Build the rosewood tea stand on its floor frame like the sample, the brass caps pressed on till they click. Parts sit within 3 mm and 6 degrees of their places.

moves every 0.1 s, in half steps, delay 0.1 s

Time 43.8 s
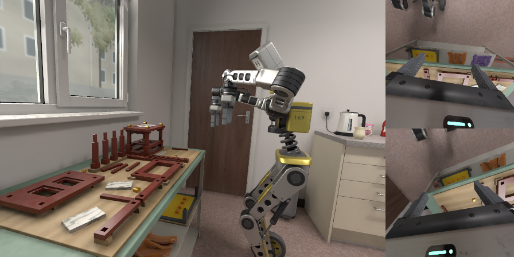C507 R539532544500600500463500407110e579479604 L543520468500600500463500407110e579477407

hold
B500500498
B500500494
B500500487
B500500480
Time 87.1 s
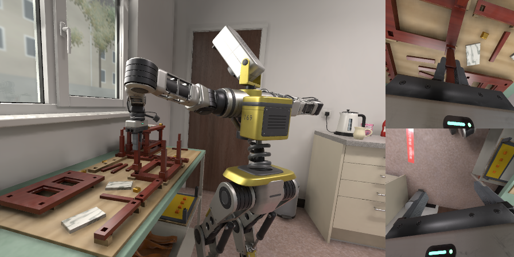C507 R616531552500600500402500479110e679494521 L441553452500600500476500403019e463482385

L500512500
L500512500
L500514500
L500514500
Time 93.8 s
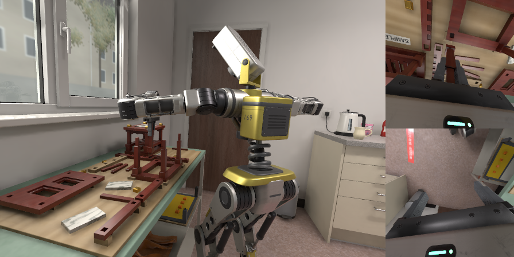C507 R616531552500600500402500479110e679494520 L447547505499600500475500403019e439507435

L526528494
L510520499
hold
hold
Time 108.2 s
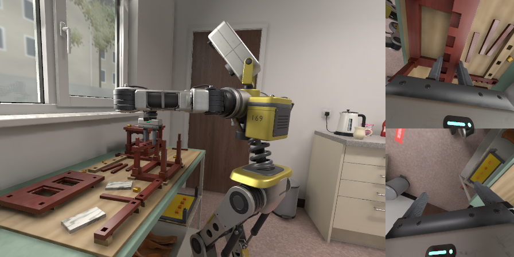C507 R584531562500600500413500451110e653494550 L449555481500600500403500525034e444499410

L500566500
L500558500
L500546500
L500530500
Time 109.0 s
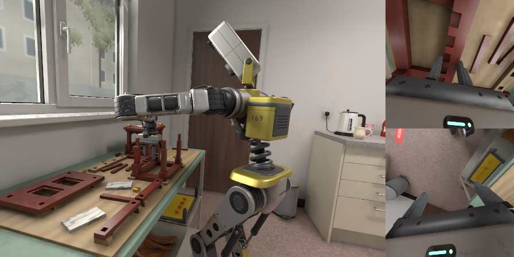C507 R584531562500600500413500451110e653494550 L449573482500600500403500525034e445506411

L500500500499500502510
hold
L500498500500500500500
L497484501e498484499
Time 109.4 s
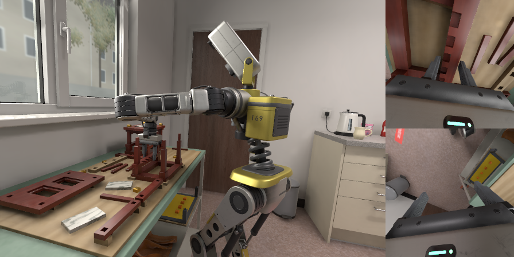C507 R584531562500600500413500451110e653494550 L449573482499600500403499525044e445506411

L488468505503500499500e498480499
L463458516505500498500
L437458531511500497500
L413466554515500497500
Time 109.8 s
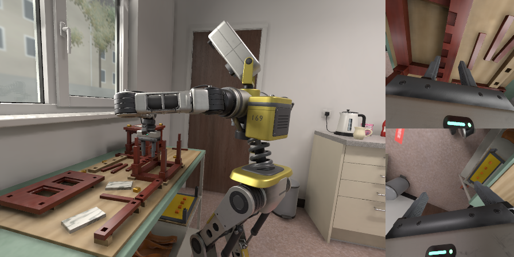C507 R584531562500600500413500451110e653494550 L445568483500600502403500525044e445503411

L402478573518498496500
L408492595521498496500
L422508608521500496500
L440524616520500497500
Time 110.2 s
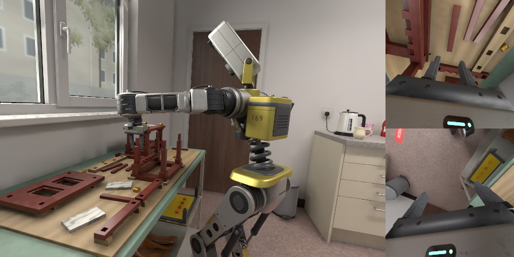C507 R584531562500600500413500451110e653494550 L426563498504599514403500524044e444504421

L458538612517500498500e518522608
L476550592514500499500
L488554567509498500500
L496550537504498500500
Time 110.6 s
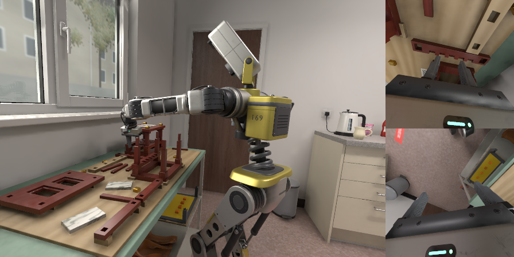C507 R584531562500600500413500451110e653493550 L417570520507596526403500524044e447508443

L497536517
L500520504502500501500
hold
hold
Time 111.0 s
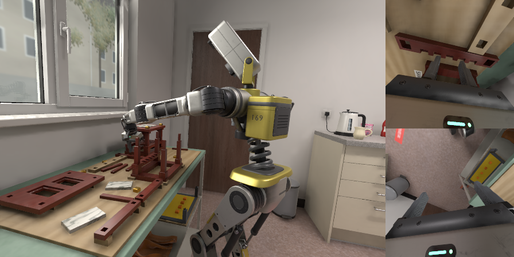C507 R584531562500600500413500451110e653493550 L416577525507596528403500524044e450513449

hold
L500502500500500500470
hold
L500500500
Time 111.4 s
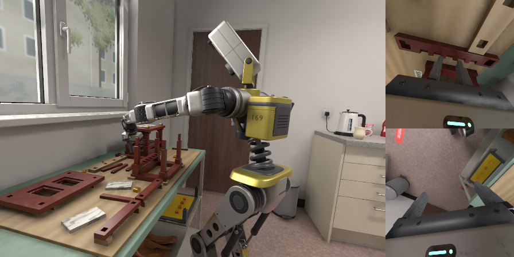C507 R584531562500600500413500451110e653493550 L416578526507596529403500524017e450513449

hold
L500506500
L501518498
L501524498
L500518500
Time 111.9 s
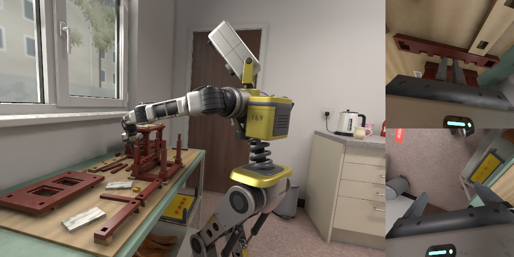C507 R584531562500600500413500451110e653493550 L416579525507596529403500524014e450513449

L503510502
L511504501
L524504502
L539504504
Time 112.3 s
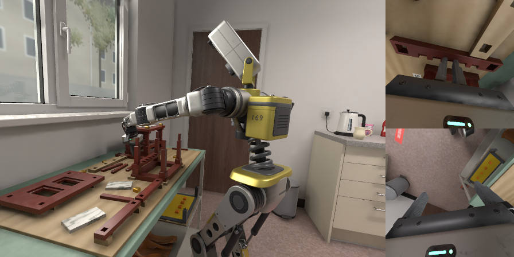C507 R584531562500600500413500451110e653493550 L417581526507595529403499524014e451515449

L554504502
L563504503
L567504503e492498477
L570504502e493494480
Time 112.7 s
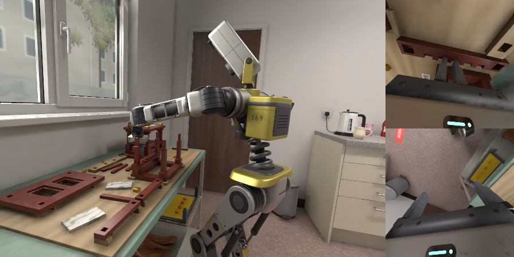C507 R584531562500600500413500451110e653493550 L427581526506595529403499524014e449515444

L564504499
L560504499
L547504499
L533504498
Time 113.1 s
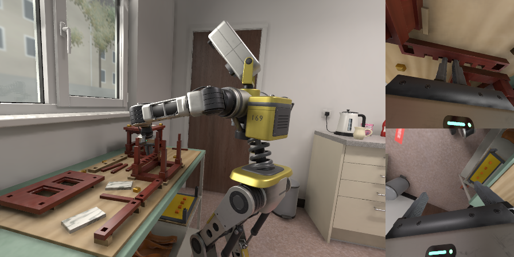C507 R584531562500600500413500451110e653494550 L442581526506595529403499523014e448514440

L517500498
L507492499
L502484501
L500474500
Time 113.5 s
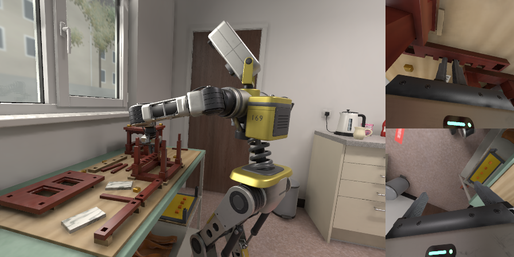C507 R584531562500600500413500451110e653494550 L445581526507596529403500524014e447514440

L500474500
L500480500
L500488500
hold
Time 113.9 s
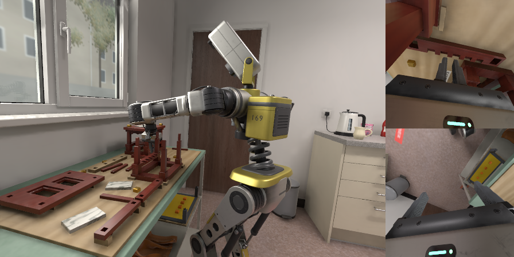C507 R584531562500600500413500451110e653494550 L445576526507596529403500524014e447512439

hold
hold
L500486500500500500534
L500466500
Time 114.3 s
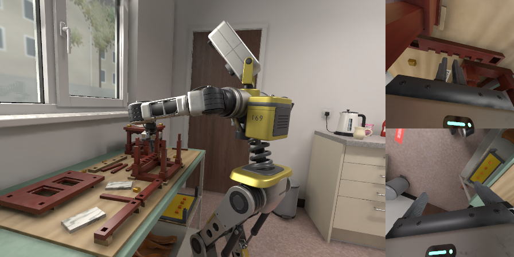C507 R584531562500600500413500451110e653494550 L445575526507596529403500524014e447512439

L500438500
L499418497499504502500e492460493
L496402486497518505500e491450491
L494396474494536510500e492448489
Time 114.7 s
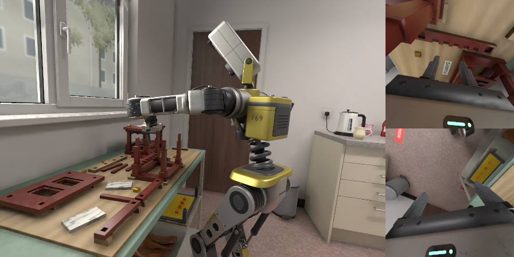C507 R584531562500600500413500451110e653494550 L445561525506596528403499526048e446507438

L494410465493556517500
L495434463491568520500
L497456469489574519500
L501472478488576518500
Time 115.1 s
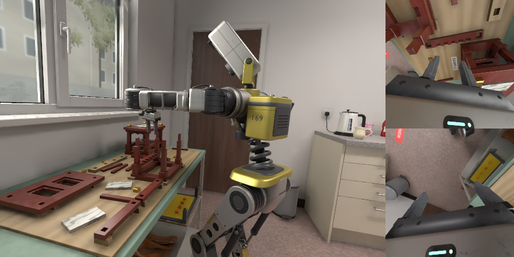C507 R584531562500600500413500451110e653494550 L444544518504598521423490564048e444497435

L506488490487578516500
L507500499488578514500e506486531
L510514510487578511500
L514530519488576509500
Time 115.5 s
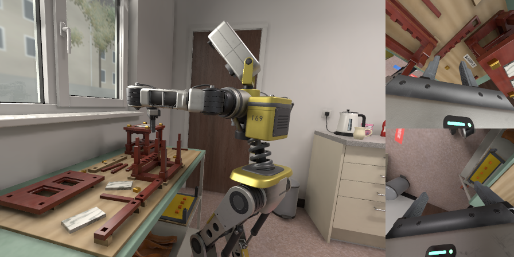C507 R584531562500600500413500451110e653494550 L445542516502599510471491595048e445494438

L517558528487570507500
L516584529488560505500
L512604520494538503500
L504612509499516502500e509546517
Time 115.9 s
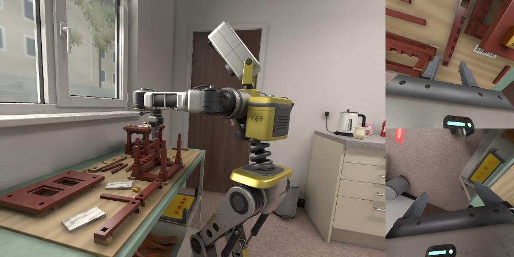C507 R584531562500600500413500451110e653494550 L448555522500600500519500598048e448498449

L500602500500504500500e507540504
L500580500e507534504
L502556501e506526506
L500538500
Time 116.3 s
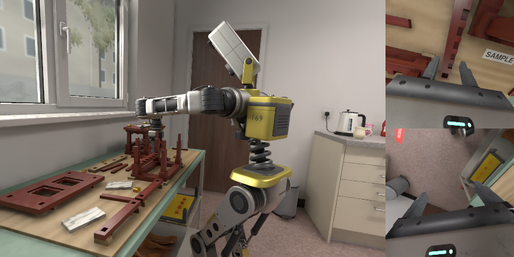C507 R584531562500600500413500451110e653494550 L449575522500600500523500597048e450507451

L500518500
hold
hold
hold
L500510500
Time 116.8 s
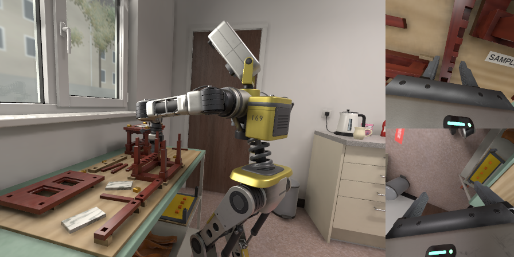C507 R584531562500600500413500451110e653494550 L449579523500600500522500597048e451510452

L500522500
L500530500
L500530500
L500522500
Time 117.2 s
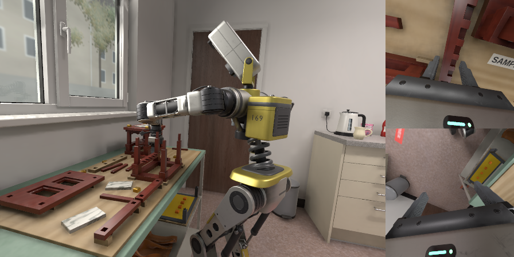C507 R584531562500600500413500451110e653494550 L449583522500600500522500597048e451511452

L500514500
hold
L500502500
hold
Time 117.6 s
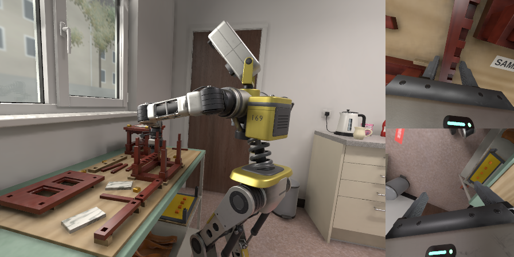C507 R584531562500600500413500451110e653494550 L449586523500600500522500597048e452513453

hold
L500500500500500500460
L500500500500500500460
L500500500500500500460
L500500500500500500490
L500492500500500500490
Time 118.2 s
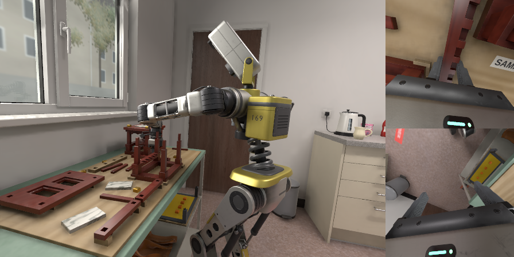C507 R584531562500600500413500451110e653494550 L449586523500600500522500597034e452513453

L500478500500500500490
L500456500
L500432500
L500408500
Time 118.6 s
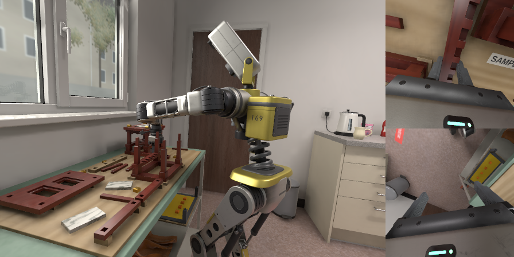C507 R584531562500600500413500451110e653494550 L449580522500600500522500597034e451511452

L500388500e489442491
L502378497500490500500
L507374492500476500500
L514382483500458500500
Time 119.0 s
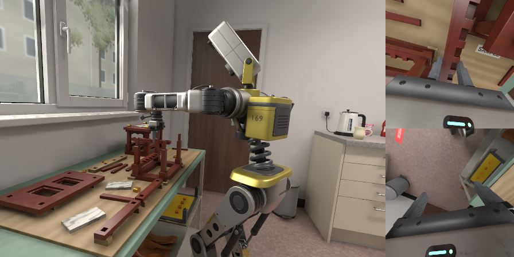C507 R584531562500600500413500451110e653494550 L449552522500600501514500599034e448498449

L524390470498442499500
L533408457498430499500e492454466
L539428446500424500500
L548450435500422500500
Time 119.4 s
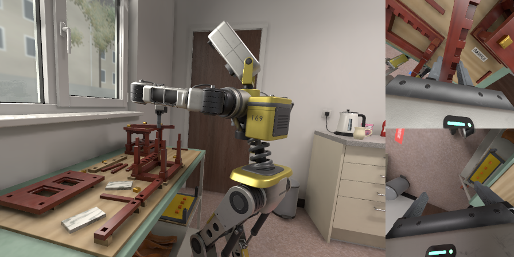C507 R584531562500600500413500451110e653494550 L455534515500600500473500596034e447490445

L555464425498422499500
L563478416498424499500
L569490405499426497500
L570504404499430497500e496494429
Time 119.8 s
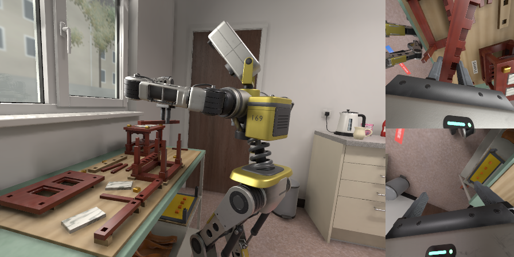C507 R584531562500600500413500451110e653494550 L466527498499600500426499567034e444487433

L564516410498440499500
L554528427498452499500
L542540445499466497500
L527542464499478497500
